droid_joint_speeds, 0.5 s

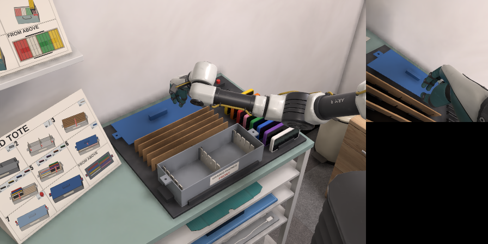R joints 25 39 65 5 -63 47, 498 -640 153, 6 -8 -99, 54 -83 10, 9, tips 15 35 125, 24 59 126, 6 59 125, -10 40 66, -22 39 60. Torso joints 435. Base. Camera 508 535 1106, -1 -75 -67, -100 3 -1

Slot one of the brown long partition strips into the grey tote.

[0.03, -0.08, -0.17, -0.09, 0.15, 0.01, 0.91, 0.000, 0.000, 0.000, 0.000, 0.000, 0.000, 0.000, 0.000, 0.000, 0.000, 0.000, 0.000, 0.000, 0.000, 0.000, 0.000, 0.000, 0.000, 0.000]
